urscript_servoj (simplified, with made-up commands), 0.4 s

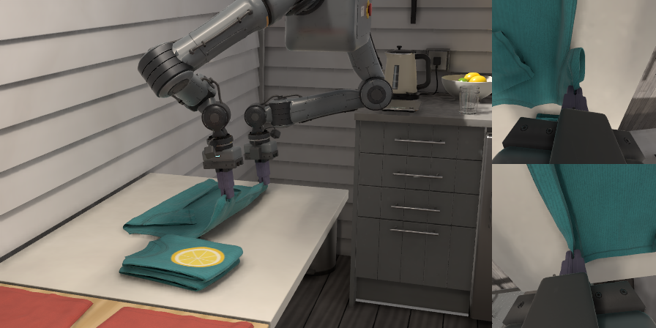R joints -28 4 -13 112 2 -91 -70, 227 -177 44, -13 2 -99, 98 -15 -13, 4. L joints 55 38 -101 117 -74 -32 68, 230 160 105, -14 2 -99, -98 15 14, 4. Torso joints 591. Base. Camera -336 1748 647, 30 -92 -26, -95 -31 -1
right: servoj([-0.4913, 0.0640, -0.2220, 1.9547, 0.0340, -1.5825, -1.2226])
right: rq_move(245)
left: servoj([0.9556, 0.6684, -1.7699, 2.0365, -1.2983, -0.5594, 1.1862])
left: rq_move(245)
set_torso([0.591])
set_base([0.000, 0.000, 0.0000])

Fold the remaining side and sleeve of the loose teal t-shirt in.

right: servoj([-0.4302, 0.0199, -0.1850, 1.9224, 0.0247, -1.6764, -1.2588])
right: rq_move(250)
left: servoj([1.1333, 0.5981, -1.8610, 1.9542, -1.2762, -0.3470, 1.1876])
left: rq_move(250)
set_base([0.000, 0.000, 0.0001])
